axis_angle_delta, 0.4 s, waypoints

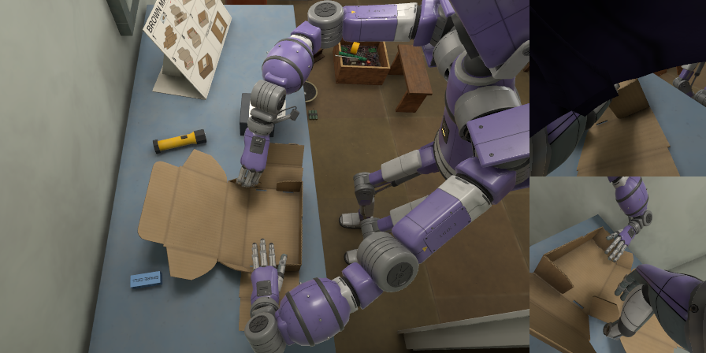R 574 82 106, 25 -3 -97, 10 100 0, 53, tips 15 10 124, 21 79 126, 4 76 125, -12 75 121. L 518 361 12, -13 -17 -98, -11 98 -16, 27, tips 56 -104 74, 26 -139 102, 4 -153 102, -18 -145 97. Base. Camera 576 529 948, -4 -46 -89, -100 3 4

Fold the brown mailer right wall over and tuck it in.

right position: 0.0 0.0 -3.6; rotation: 0.73 -0.68 0.06 0.3; gripper: 3.8; thumb: 0.0 0.8 0.0; index: 0.0 -0.9 0.0; middle: 0.0 -0.8 0.0; ring: 0.0 -0.8 0.0
left position: -0.8 0.2 1.2; rotation: -0.02 -0.98 -0.22 4.9; gripper: 2.8; thumb: -0.2 0.0 0.2; index: 0.0 -0.5 -0.6; middle: 0.0 0.0 0.0; ring: 0.0 0.0 0.0
base: 0.0 0.0 0.0
